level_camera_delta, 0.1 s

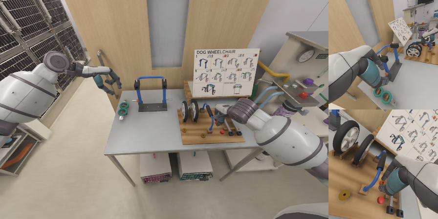R 324 590 452, 9 100 0, 5 -1 100, 5, tips 22 41 153, 24 77 155, 9 54 80. L -271 411 538, 37 93 -5, -62 20 -76, 16, tips 22 -32 153, 23 -84 155, 9 -54 93. Head -3 47. Camera 1535, 0 73 68, 100 0 0

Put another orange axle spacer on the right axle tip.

R500448500500498500495t501505499i501495499m500502498 L499476462518518524501t500500500i500500500m499500500
